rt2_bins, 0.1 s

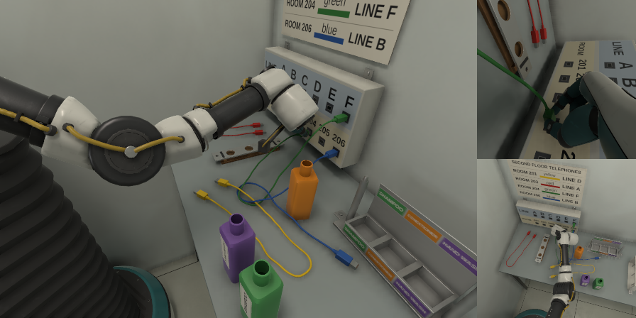R 644 -479 95, 63 -33 -71, 52 85 7, 2, tips 17 35 123, 16 59 125, 6 45 63, -10 43 56, -22 42 51. Base. Camera 54 -666 442, 65 46 -60, 56 -83 -2

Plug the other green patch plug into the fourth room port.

0 128 127 128 128 128 128 255 128 128 128 128 128 128 128 128 128 128 128 128 128 128 128 128 128 128
